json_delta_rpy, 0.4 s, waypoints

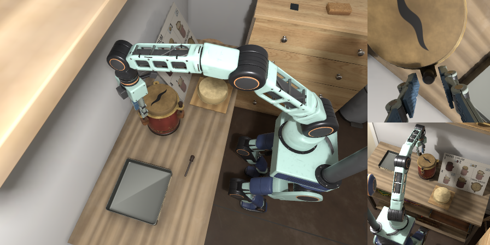R 656 87 216, 0 0 -100, -85 52 0, 37. Base. Camera 344 481 950, 15 -46 -88, -96 -28 -2

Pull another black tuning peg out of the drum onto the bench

{"arm": {"position": {"x": 0.5, "y": 0.0, "z": -0.4}, "rotation": {"roll": 0.0, "pitch": -0.6, "yaw": 0.0}, "grip": 0.00}, "base": {"forward": 0.0, "left": -0.1, "turn_left": 0.0}}
